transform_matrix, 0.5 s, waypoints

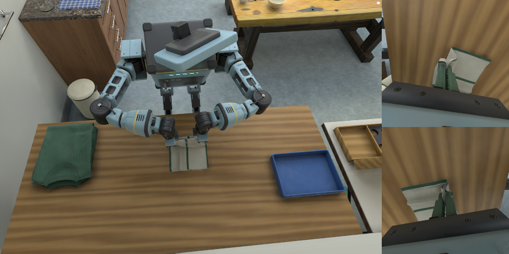R 459 -93 85, -9 2 -100, -100 -1 9, 4. L 460 65 101, -9 -2 -100, 100 -1 -9, 3. Base. Camera 985 -55 1172, -49 6 -87, 12 99 1
right matrix: 0.008 -0.996 -0.090 0.459 -1.000 -0.010 0.024 -0.093 -0.025 0.090 -0.996 0.085; gripper: 0.004
left matrix: 0.005 0.996 -0.092 0.460 1.000 -0.006 -0.016 0.065 -0.016 -0.092 -0.996 0.101; gripper: 0.003
base: 0.000 0.000 0.000

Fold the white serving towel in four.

right matrix: 0.006 -0.992 -0.125 0.471 -1.000 -0.009 0.025 -0.093 -0.026 0.125 -0.992 0.080; gripper: 0.001
left matrix: 0.004 0.992 -0.125 0.476 1.000 -0.006 -0.013 0.067 -0.013 -0.125 -0.992 0.094; gripper: 0.006
